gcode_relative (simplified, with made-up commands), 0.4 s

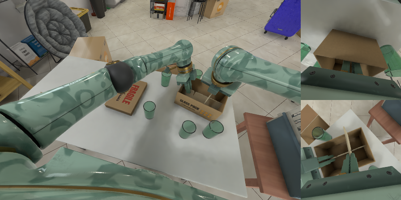R 517 -161 947, 37 -20 -91, -46 -89 1, 1. L 569 -76 864, -13 -40 -91, 95 -31 0, 7. Base. Head 15 56. Camera 147 19 1331, 55 15 -83, 26 -97 0

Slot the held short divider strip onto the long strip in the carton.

T1 G91 G1 X-1.3 Y-2.5 Z-20.1 A0.1 B-0.3 C7.6 S0.0
T2 G91 G1 X-0.5 Y-0.3 Z-0.5 A0.0 B0.0 C0.0 S8.6
